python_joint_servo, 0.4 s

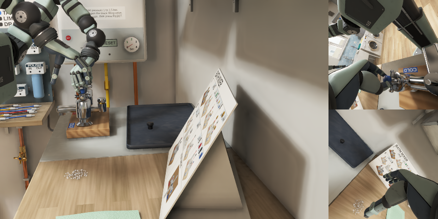R joints 158 51 61 137 73 -9 -8, 402 -210 249, 0 0 -100, 100 0 0, 81, tips 13 -10 103, 18 89 104, 3 90 105, -11 90 102. L joints 147 30 30 121 3 -45 -116, 362 85 160, 13 -9 -99, 60 80 0, 4, tips 13 -29 104, 13 -53 105, 6 -38 54, -8 -36 48. Torso joints 766. Base. Camera 663 -1212 433, -1 97 -26, 100 0 -2
right.servo_j([2.750, 0.887, 1.058, 2.388, 1.274, -0.161, -0.132])
right.gripper.move(0.081)
right.move_thumb(0.013, -0.010, 0.103)
right.move_index(0.018, 0.089, 0.104)
right.move_middle(0.003, 0.090, 0.105)
right.move_ring(-0.011, 0.090, 0.102)
left.servo_j([2.559, 0.516, 0.518, 2.114, 0.047, -0.789, -2.021])
left.gripper.move(0.004)
left.move_thumb(0.013, -0.029, 0.104)
left.move_index(0.013, -0.053, 0.105)
left.move_middle(0.006, -0.038, 0.054)
left.move_ring(-0.008, -0.036, 0.048)
torso.move(0.766)
base.move(0.000, 0.000, 0.000)

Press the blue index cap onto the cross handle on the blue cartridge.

right.servo_j([2.746, 0.885, 1.056, 2.382, 1.273, -0.160, -0.136])
left.servo_j([2.537, 0.507, 0.512, 2.108, 0.043, -0.774, -2.033])
left.gripper.move(0.000)
left.move_thumb(0.017, -0.058, 0.088)
left.move_index(0.019, -0.023, 0.089)
left.move_middle(0.006, -0.038, 0.053)
left.move_ring(-0.008, -0.036, 0.047)
